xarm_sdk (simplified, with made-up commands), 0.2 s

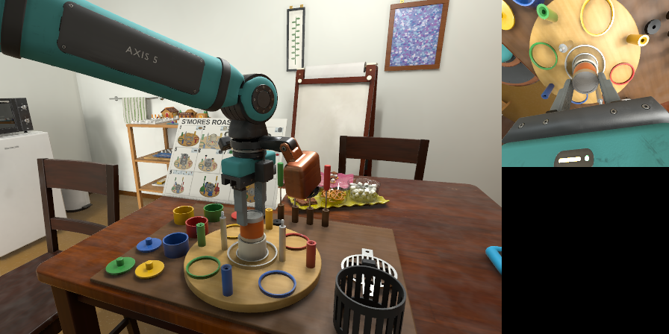R 496 -239 121, 0 0 -100, 97 -24 0, 46. Camera 36 -459 359, 87 41 -27, 42 -91 -3
arm.set_servo_cartesian([495.6, -239.0, 121.2, -180.0, 0.2, 75.9])
arm.set_gripper_position(358)

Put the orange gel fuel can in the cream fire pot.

arm.set_servo_cartesian([495.9, -238.6, 101.0, -179.9, 0.2, 75.9])
arm.set_gripper_position(313)
